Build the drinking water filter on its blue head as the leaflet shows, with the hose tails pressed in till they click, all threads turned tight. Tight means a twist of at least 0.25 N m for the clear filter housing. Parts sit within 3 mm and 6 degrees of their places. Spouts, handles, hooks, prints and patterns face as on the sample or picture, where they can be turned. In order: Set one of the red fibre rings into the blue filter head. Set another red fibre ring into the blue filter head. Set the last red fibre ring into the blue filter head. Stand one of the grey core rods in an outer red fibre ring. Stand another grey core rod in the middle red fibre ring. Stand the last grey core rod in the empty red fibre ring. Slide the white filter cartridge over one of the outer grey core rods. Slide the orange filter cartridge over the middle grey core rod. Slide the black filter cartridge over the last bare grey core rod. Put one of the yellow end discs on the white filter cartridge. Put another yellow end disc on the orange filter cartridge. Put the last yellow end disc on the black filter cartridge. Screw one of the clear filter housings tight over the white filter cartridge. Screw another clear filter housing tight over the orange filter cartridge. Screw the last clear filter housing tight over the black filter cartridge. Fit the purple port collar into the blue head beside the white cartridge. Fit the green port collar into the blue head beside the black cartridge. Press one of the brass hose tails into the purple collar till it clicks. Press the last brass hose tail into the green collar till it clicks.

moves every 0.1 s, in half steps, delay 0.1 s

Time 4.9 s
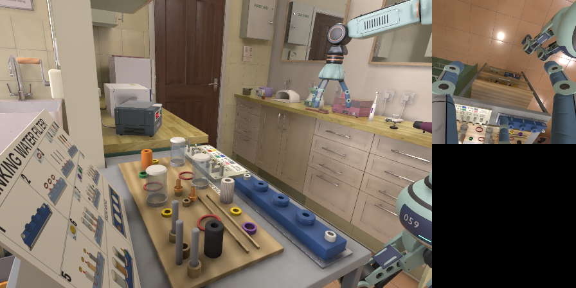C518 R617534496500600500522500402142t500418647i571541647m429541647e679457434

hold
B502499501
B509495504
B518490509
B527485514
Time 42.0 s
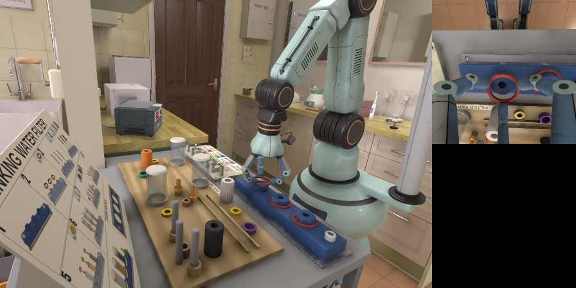C518 R542582408500600506498506400049t500466637i528515633m472514633e593455435

R500510502
R500510500502500500500
R500510500
R500512500
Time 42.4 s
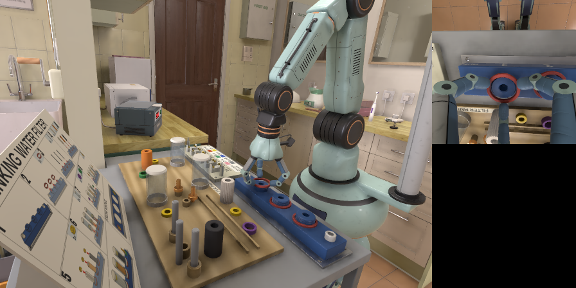C518 R542584409500600509498509400049t500466637i529514634m473515634e591456434

R500512500
R500510500
R500510500
R500512500
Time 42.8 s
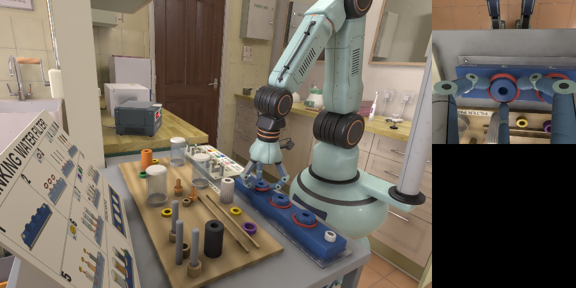C518 R542586409500600509498509400049t500466637i529514634m473515634e589456432

R500512500i494498498m503497498
R500510500
R500510500
R500498500
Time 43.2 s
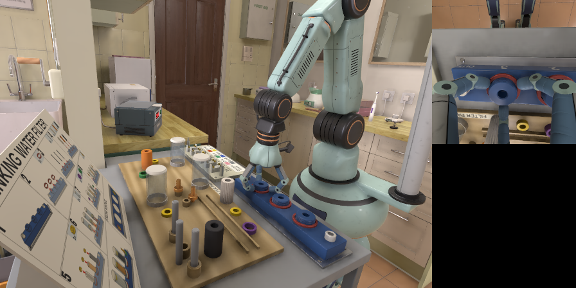C518 R542589409500600509498509400049t500466637i529515634m472515633e587457431

hold
hold
hold
R500500500
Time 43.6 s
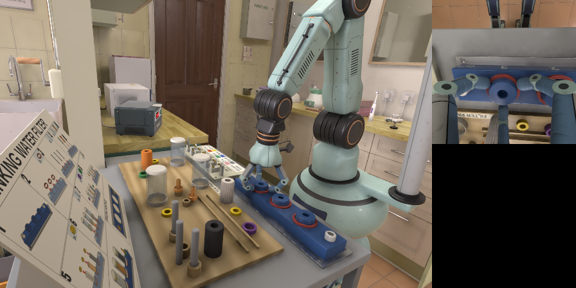C518 R542588409500600509498509400049t500466636i528515633m471515633e587457431

hold
Rt500502499i498499499m503499499
R500498500t500500499i499500500m501500500
R502494500t500497503i502501503m498501503
R500490500t500495506i504502506m496502506
R500492500t500494507i506504508m494504508
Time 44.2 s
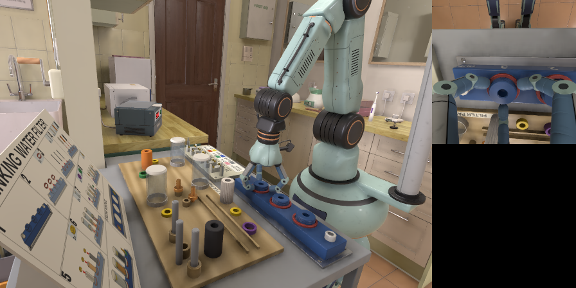C518 R542588409500600509498509400052t500465638i529516635m470516635e588457432

Rt500496504
Rt500499501
Rt500500499i501501501m500501501
hold
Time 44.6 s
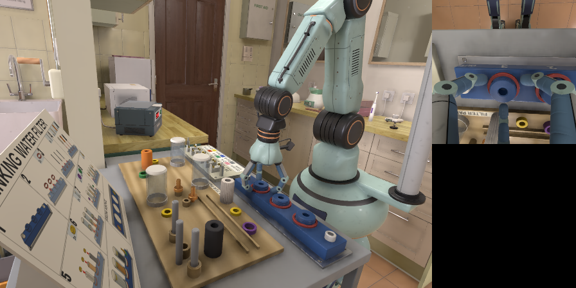C518 R542587409500600509498509400063t500460643i534519642m465519642e589456432

R500488500
R500466500
R493442493t500506497i490495491m510494491
R478422481498500500500t500512491
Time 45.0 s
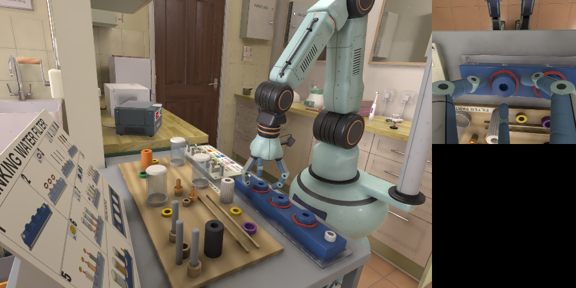C518 R541582408500600509498509400063t500461642i534519642m466520642e591456434

R459424462496500499500t500511491i491495492m509495492
R439442445496500499500i493496497m507496497
R426464433496500499500t500502498i494497499m506497499
R423478429t500502499
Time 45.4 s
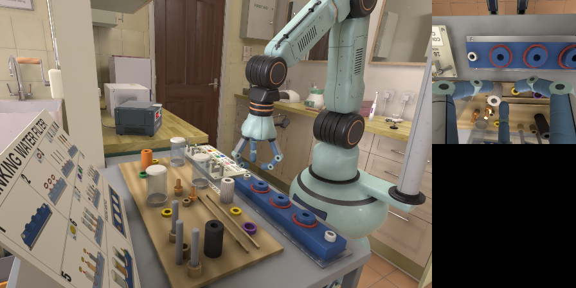C518 R531567399500600506498506400037t500473633i523513633m477513633e593455435

R421486427496500501500t500505500
R421494427t500500499i497498499m503498499
R419498426t500501498i494497497m505497497
R419502426498500500500t500500499i499499499m501499499
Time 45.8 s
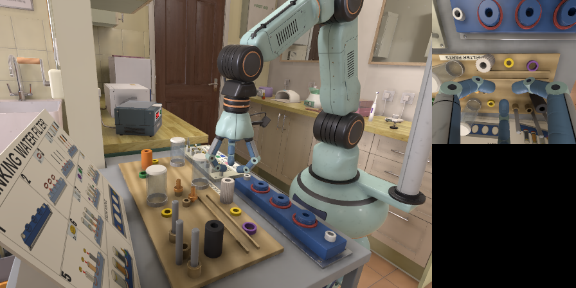C518 R514565383500600505498505400029t500475632i519511632m482511632e580460426

R421504427496500501500t500504500i498498499m503499499
R419504426t500501501i501501501m499501501
R425506431496500501500t500502500i498499500m502499500
R433510440496500501500t500501501i503502502m497501502
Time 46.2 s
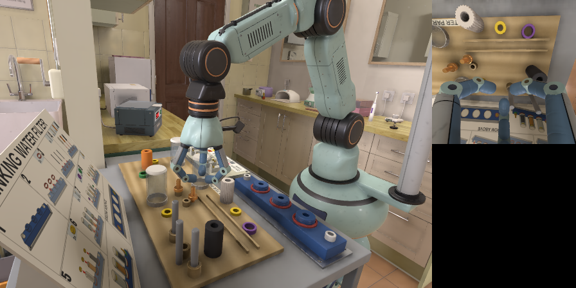C518 R497566367501600503498503400025t500477632i517510631m484510631e564470414

R450514455496500501500
R468516471496500501500
R484512486
R493506495
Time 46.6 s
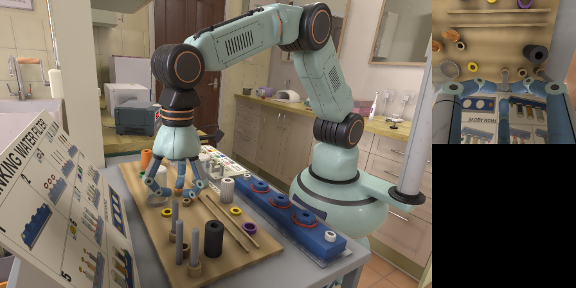C518 R487569358501600501498501400028t500478633i519511633m481510633e555480407

hold
hold
hold
R501510496
R501524494
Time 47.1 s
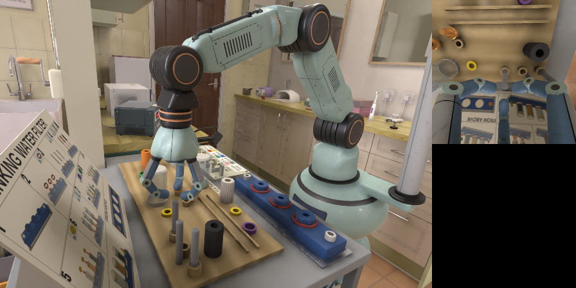C518 R486569358500600500498500400028t500478633i519511633m481511633e554481407

R499532496
R498534498t500506500i495497500m505498500
R500530500
R500522500m505497500
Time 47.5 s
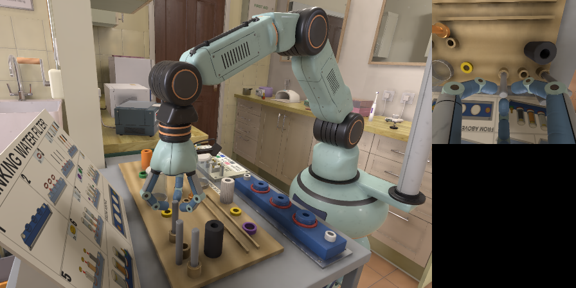C518 R486576357500600500498500400023t500481633i517510633m483510633e553483405

Rt500504500i495497500m505497500
R500504500t500504500i495497500m505497500
Rt500504500i495497500m505497500
Rt500502500i497498500m503498500
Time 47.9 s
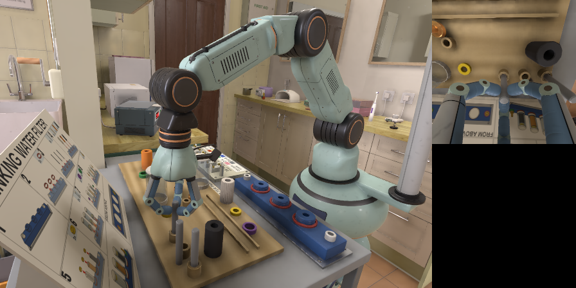C518 R486578357500600500498500400011t500486633i512507633m489507633e552483405

Rt500501498i497498497m503498497
Rt500503497i494497495m506497495
Rt500505496i492496494m508496494
Ri493496495m507496495
R500496500
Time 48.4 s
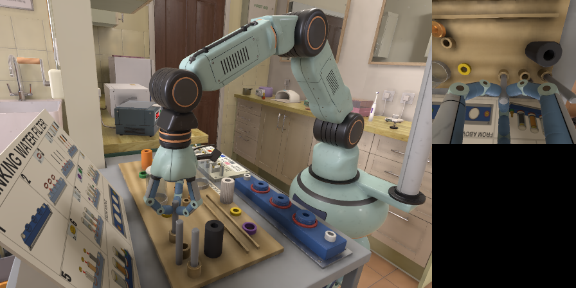C518 R486578357500600500498500400009t500487632i511506632m490506633e552483405

R500484500
R500470500
R502458500
R510452501
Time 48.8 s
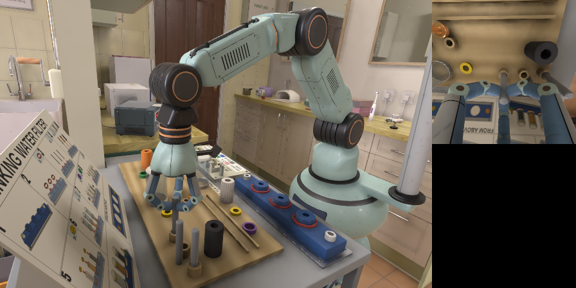C518 R486575357500600500498500400009t500487632i511506632m490506632e553483405

R537450507
R567452513
R588462518
R598476519
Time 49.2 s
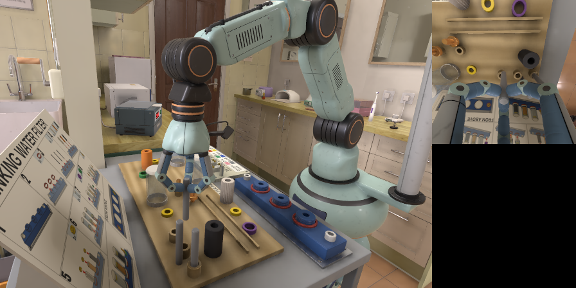C518 R494564358500600500498500400009t500487632i511506632m490506632e560475409

R601486518
R601492518
R602496520
R600498520
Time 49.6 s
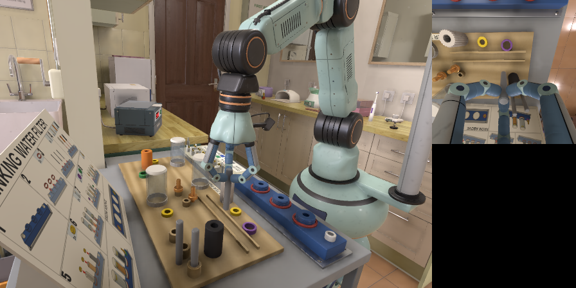C518 R516561362499600500498500400009t500487632i511506632m490506632e575464418

R602502520
R602504520
R603504518
R599506517
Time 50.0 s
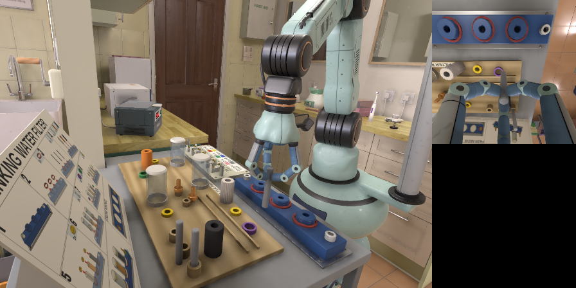C518 R538561367499600500498500400009t500487632i511506632m490506632e587457427

R588510518
R573512514
R547516508
R528516504
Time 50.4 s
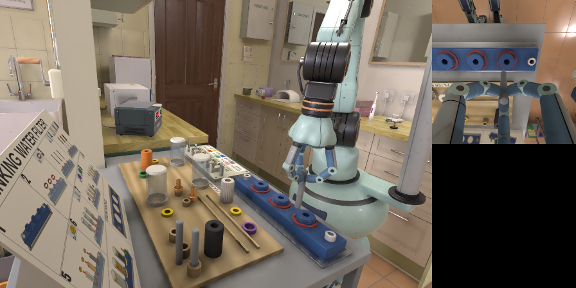C518 R558563370499600500498500400009t500487632i511506632m490506632e595455436

R512510502
hold
hold
hold
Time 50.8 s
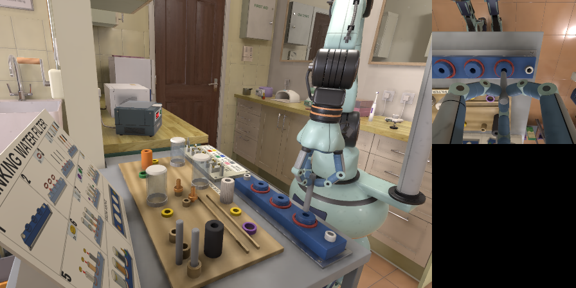C518 R562565371500600500498500400009t500487632i511506632m490506632e595455437

R500502500
R502506500
R504508501
R502510500
R500510500498500500500
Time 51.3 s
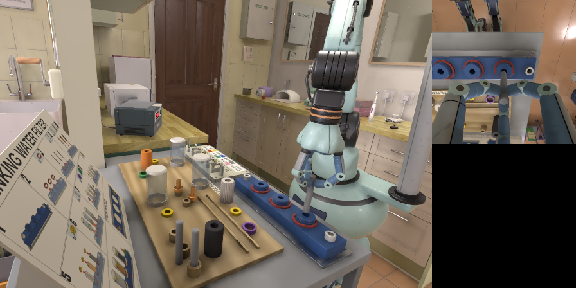C518 R562566371500600500498500400009t500487632i511506632m490506632e595455436

R500510500
R500510500
R500510500
R500512500
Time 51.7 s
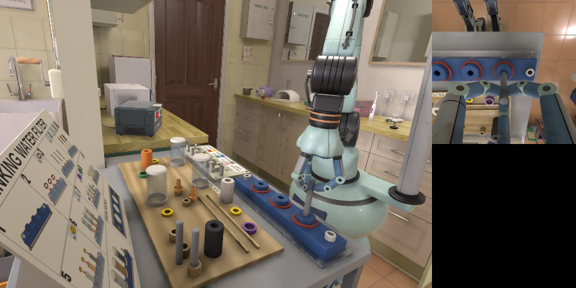C518 R562568371500600499498499400009t500487632i511506632m490506632e594455435

R500512502
R500510500
R500510500
R500512500
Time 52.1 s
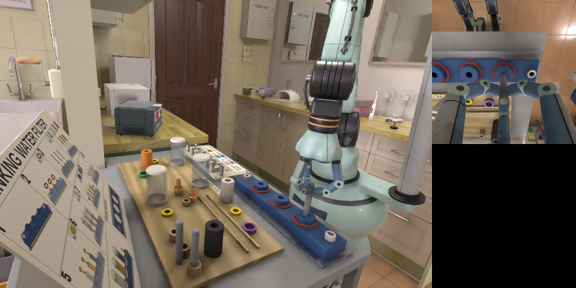C518 R562571371500600499498499400009t500487632i511506632m490506632e593455434

R500512500
R500510500
R500498500
R500498500
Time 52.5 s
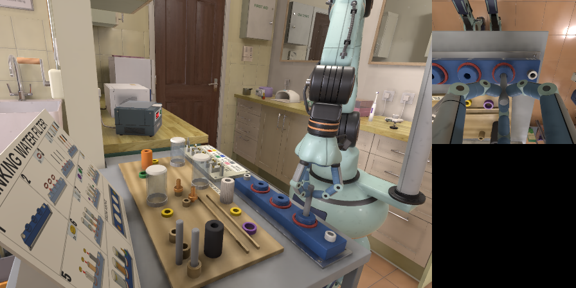C518 R562572371500600499498499400009t500487631i511506632m490506632e593456433

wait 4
Rt500502499i496498498m504497497
Rt500501500i499500500m501499500
Rt500498500i501501500m499501500
R500500500t500496500i503502500m497502500
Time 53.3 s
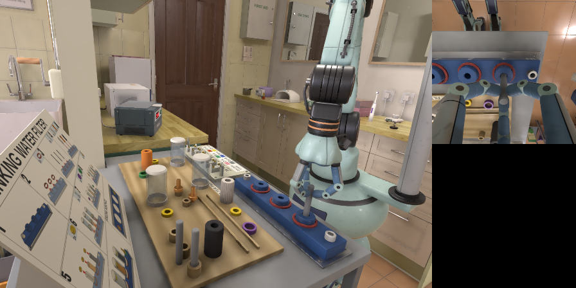C518 R562572371500600499498499400010t500486632i511506633m489506633e593455433

R500500500t500492500i507504499m492505499
Rt500492500i508505500m491505500
Rt500496500i505503500m494504500
hold
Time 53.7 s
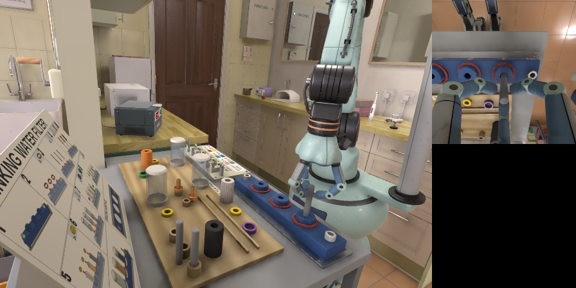C518 R562572371500600499498499400026t500478632i518510632m482510632e593455433

hold
hold
hold
hold
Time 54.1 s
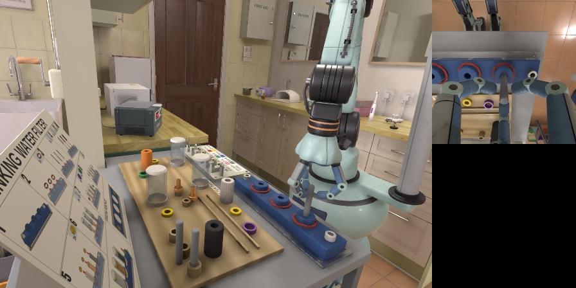C518 R562572371500600499498499400028t500478632i519511632m480511632e593455433

hold
hold
hold
hold
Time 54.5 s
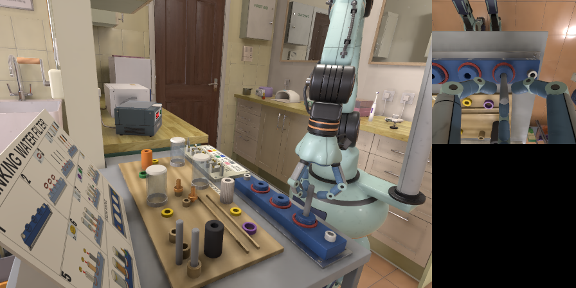C518 R562572371500600499498499400028t500478632i519511632m480511632e593455433

hold
hold
hold
hold
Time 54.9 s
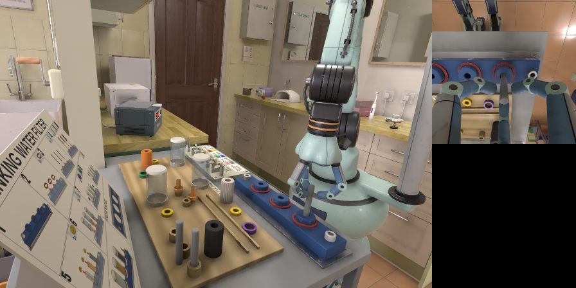C518 R562572371500600499498499400028t500478632i519511632m480511632e593455433

hold
hold
hold
R500496500
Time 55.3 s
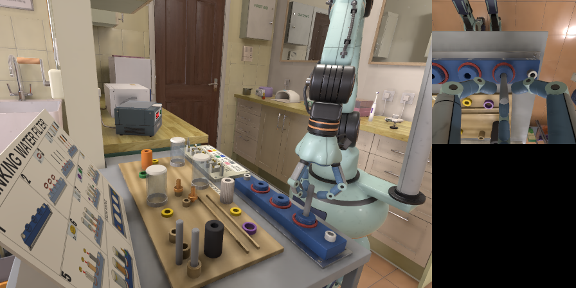C518 R562572371500600499498499400028t500478632i519511632m480511632e593455433

R500478500
R500454500
R496426497
R489408494
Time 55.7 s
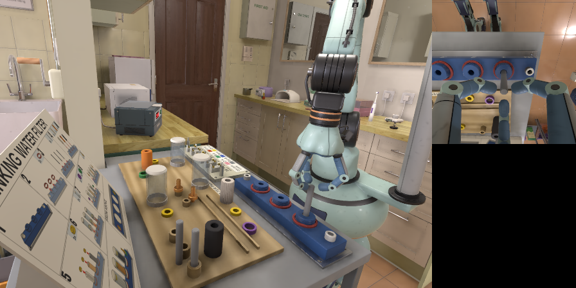C518 R562565371500600499498499400028t500478632i519511632m480511632e595455436

R464416481
R438434465
R418462452
R408484447
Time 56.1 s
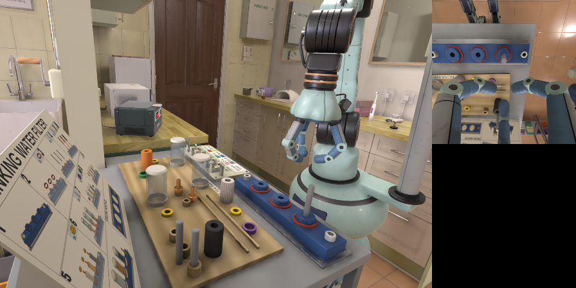C518 R552548366501600499498499400028t500478632i519511632m480511632e596455438

R404496447
R402504446500500502500
R404508447
R404512447
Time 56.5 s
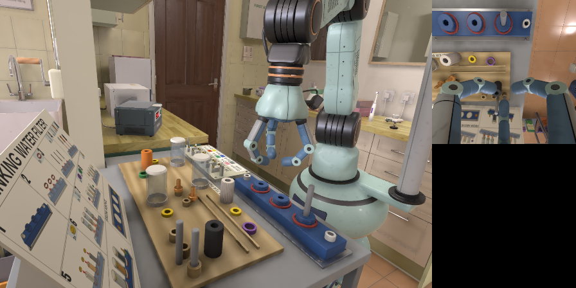C518 R531547354501600500498500400028t500478632i519511632m480511632e584459423

R406520447
R408528447
R412540450
R421552457
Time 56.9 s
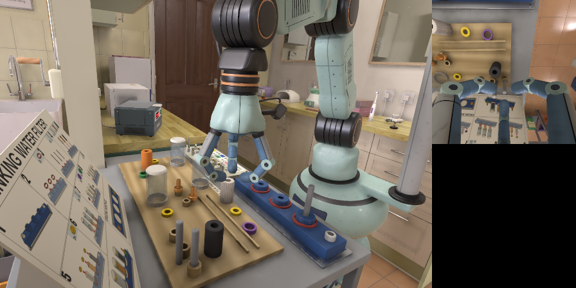C518 R511552343501600500498500400028t500478632i519511632m480511632e570470408

R438562465
R459566476
R478556487
R493538495
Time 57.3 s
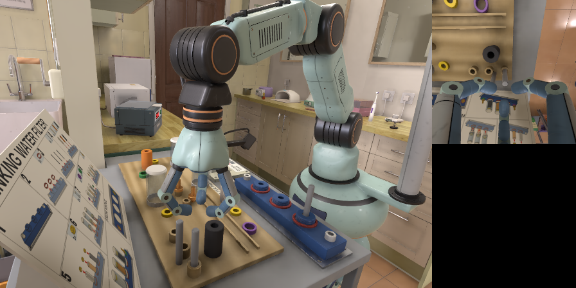C518 R500565336501600500498500400028t500478632i519511632m480511632e559482398

R500518500
R500506500
hold
R500500500
R500500500
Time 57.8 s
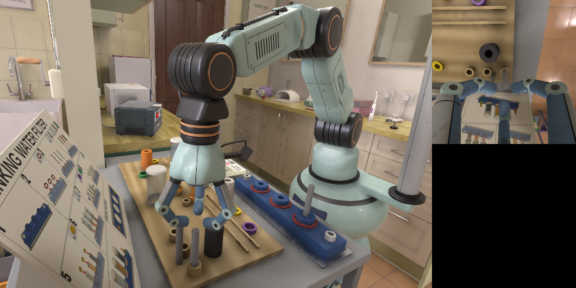C518 R499569336500600500498500400028t500478632i519511632m480511632e558484397

R501508496
R499516494
R499526494
R498532498t500505500i496498500m504498500
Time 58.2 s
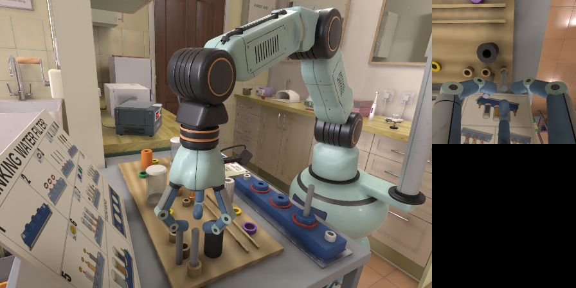C518 R499571335500600500498500400028t500478632i519511632m480511632e558485397

R500532500
R500530500t500505500i496498500m504498500
R500518500t500503500i496498500m504497500
Rt500503500i496498500m504497500
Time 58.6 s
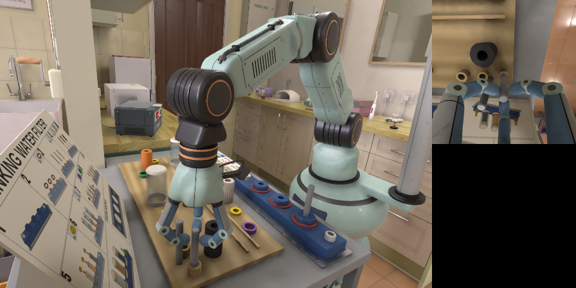C518 R499577335500600500498500400020t500483632i515509632m484510632e556487395

Rt500503500i496498500m504497500
Rt500503500i496497500m504498500
Rt500504500i496497500m504498500
Rt500500499i499499499m501499499
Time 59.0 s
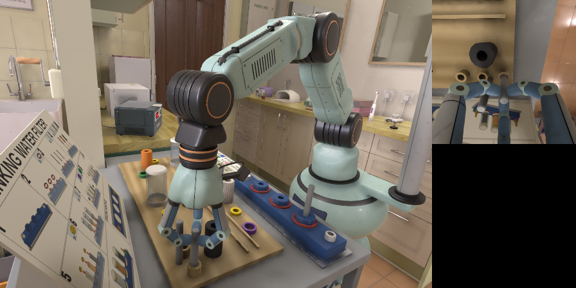C518 R499578335500600500498500400011t500487632i511507633m488507633e556487395

Rt500502498i496498497m504498497
Rt500504496i494497494m506496494
R500498500m507496495
R500484500t500504498m506497496
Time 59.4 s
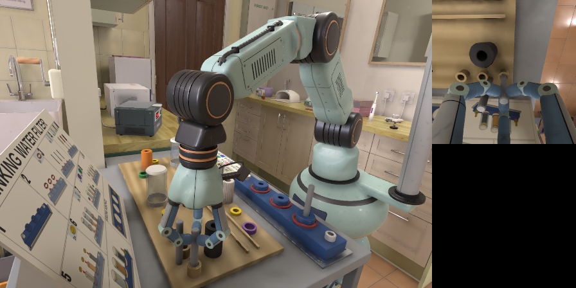C518 R499578335500600500498500400009t500487631i510506632m489506632e556487395

R500470500i495497497
R502460500
R504452503
R513436512
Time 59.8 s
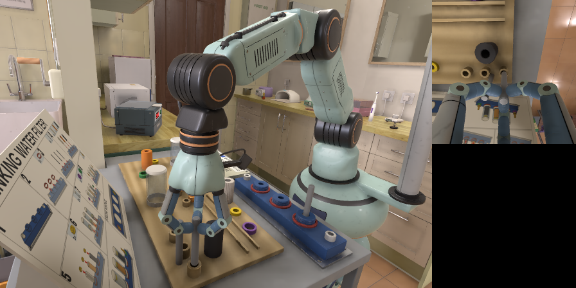C518 R499571335500600499498499400009t500487631i511506632m489506631e557485396

R523422525
R541428542
R555442556
R563460567
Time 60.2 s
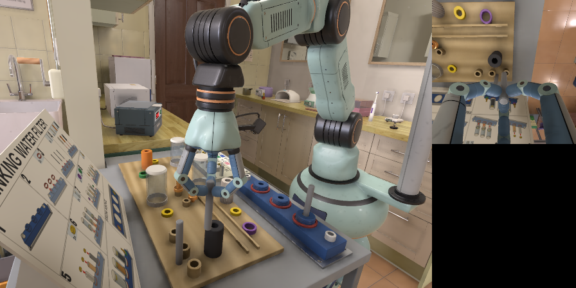C518 R506556342500600499498499400009t500487631i511506632m489506631e564476403

R571472574
R573484575
R573490575
R573498575
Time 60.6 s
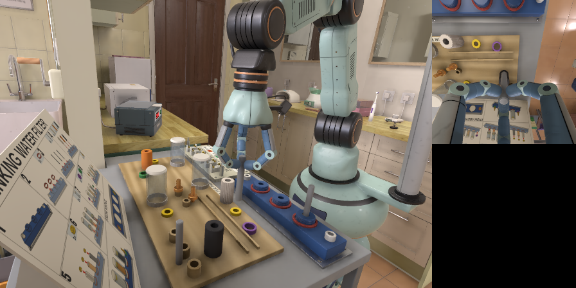C518 R521550358499600499498499400009t500487631i511506632m489506631e577463417

R572502576502500498500
R572508576
R571514574
R569522572
